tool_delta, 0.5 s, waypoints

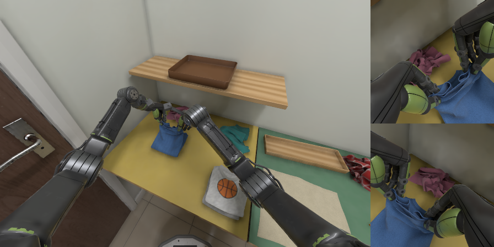R -28 490 484, -35 94 7, 18 0 98, 0, tips 15 36 125, 22 50 126, 4 53 126, -13 47 122, -28 49 109. L -115 491 523, 18 97 -14, -61 0 -80, 0, tips 15 -37 125, 22 -52 126, 4 -53 125, -12 -47 121, -27 -49 110. Base. Head 0 44. Camera 602, 0 69 72, 100 0 0

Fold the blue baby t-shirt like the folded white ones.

R485512520500500500500t502519493i499490495m500495498r500501500 L493487524500500500499t501482493i498510496m500503499r500500501 B500500500 E500500
